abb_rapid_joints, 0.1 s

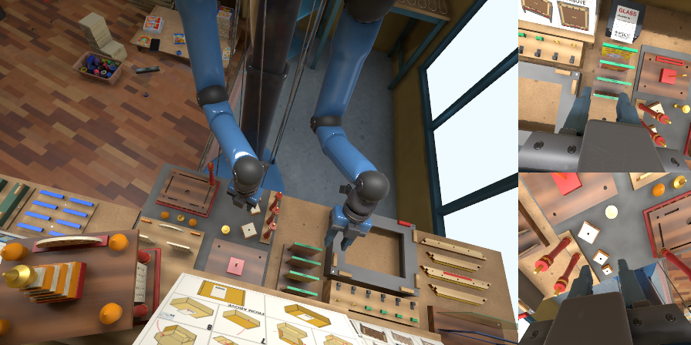R joints -34 19 90 1 -108 48, 469 49 1025, 1 1 -100, -24 -97 -2, 39. L joints 18 10 112 8 -98 -16, 540 338 1092, 42 0 -91, 0 -100 0, 39. Torso joints 845. Base. Camera 764 65 1822, -47 1 -89, -22 97 13
T_ROB_R: MoveAbsJ [-34.0,19.3,89.9,0.5,-108.4,47.8], vmax, fine, tool0;
T_ROB_R: g_MoveTo 38.9;
T_ROB_L: MoveAbsJ [18.4,9.6,112.4,7.6,-98.2,-15.5], vmax, fine, tool0;
T_ROB_L: g_MoveTo 38.8;
Set_torso [845.0];
Set_base [0.0,0.0,0.0];

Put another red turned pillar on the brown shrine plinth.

T_ROB_R: MoveAbsJ [-35.7,20.2,88.5,0.6,-108.1,40.5], vmax, fine, tool0;
Set_base [-0.2,0.2,0.0];
